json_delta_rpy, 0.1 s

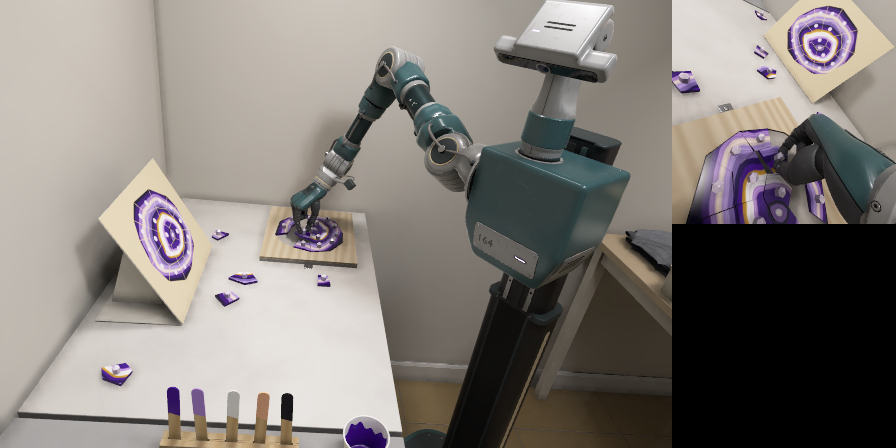R 126 -601 850, 0 0 -100, 100 -9 0, 0, tips 15 37 124, 16 59 125, 7 45 62, -10 43 56, -22 42 51. Base. Camera 805 391 1512, -55 -69 -47, -81 58 10

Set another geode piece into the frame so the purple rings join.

{"arm": {"position": {"x": 0.1, "y": -0.1, "z": -0.5}}}
